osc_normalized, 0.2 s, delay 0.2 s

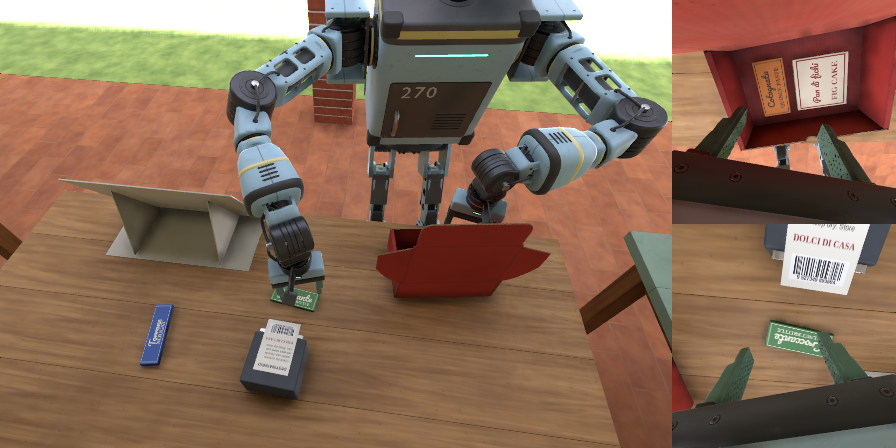R 576 -361 115, 0 0 -100, 17 -98 0, 74. L 448 36 155, 0 -1 -100, -38 -92 1, 82. Base. Camera 968 -280 867, -62 0 -79, 1 100 0

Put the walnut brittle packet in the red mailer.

[0.000, 0.000, 0.000, 0.000, 0.000, 0.000, -0.34, -0.026, -0.041, 0.040, 0.000, 0.000, -0.222, -0.48, 0.000, 0.000, 0.000]
